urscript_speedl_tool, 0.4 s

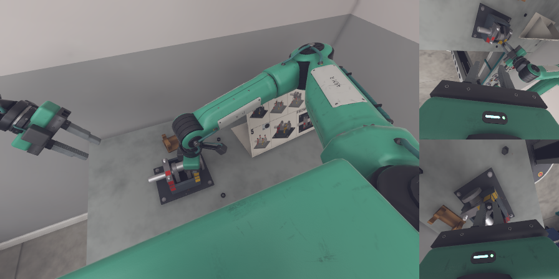R -53 556 279, 0 100 0, 3 0 -100, 16. L -309 369 240, 62 78 -3, 68 -52 52, 44. Base. Head -22 54. Camera 683, 0 81 59, 100 0 0

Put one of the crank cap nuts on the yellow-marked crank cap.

speedl(in_tool([-0.001, -0.001, -0.001, -0.01, 0.01, 0.78]), a=5) # right
rq_move(255) # right
speedl(in_tool([0.000, 0.000, 0.000, 0.00, 0.00, 0.00]), a=5) # left
rq_move(153) # left
set_base([0.000, 0.000, 0.000])
set_head([0.00, 0.00])
